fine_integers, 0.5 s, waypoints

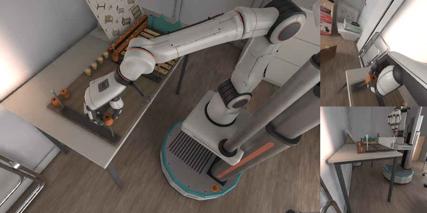R 384 459 993, 1 1 -100, 58 82 2, 24, tips 21 43 176, 34 87 178, 9 89 178, -15 61 79, -31 59 72. Base. Camera 60 635 1617, 27 -46 -84, -79 -61 8
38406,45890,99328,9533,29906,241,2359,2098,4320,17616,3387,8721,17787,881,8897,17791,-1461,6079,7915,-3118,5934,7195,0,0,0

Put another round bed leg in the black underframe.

38404,45869,97468,9554,29973,303,865,2097,6689,16835,3260,7684,17474,793,7628,17311,-1422,6061,7920,-3041,5899,7282,-1,4,0
